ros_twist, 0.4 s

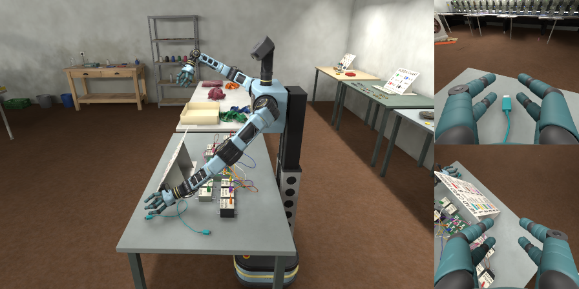R 570 -362 503, 40 40 -82, 71 -71 0, 40, tips 19 -28 131, 19 28 131, -19 28 131, -19 -28 131. L 642 398 73, 90 29 -34, 31 -95 0, 34, tips 19 26 131, 19 -25 131, -19 -25 131, -19 25 131. Base. Camera 247 1416 888, 5 -90 -43, -100 -4 -2

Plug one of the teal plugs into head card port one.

right_twist: {linear: {x: -0.001, y: 0.000, z: 0.001}, angular: {x: 0.00, y: 0.00, z: 0.00}}
right_gripper: {position: 0.040}
right_thumb: {thumb_x: 0.000, thumb_y: 0.000, thumb_z: 0.000}
right_index: {index_x: 0.000, index_y: 0.000, index_z: 0.000}
right_middle: {middle_x: 0.000, middle_y: 0.000, middle_z: 0.000}
right_ring: {ring_x: 0.000, ring_y: 0.000, ring_z: 0.000}
left_twist: {linear: {x: -0.003, y: -0.001, z: -0.051}, angular: {x: 0.01, y: 0.02, z: 0.05}}
left_gripper: {position: 0.033}
left_thumb: {thumb_x: 0.000, thumb_y: -0.002, thumb_z: 0.000}
left_index: {index_x: 0.000, index_y: 0.000, index_z: 0.000}
left_middle: {middle_x: 0.000, middle_y: 0.000, middle_z: 0.000}
left_ring: {ring_x: 0.000, ring_y: 0.000, ring_z: 0.000}
cmd_vel: {linear: {x: 0.000, y: 0.000}, angular: {z: 0.000}}
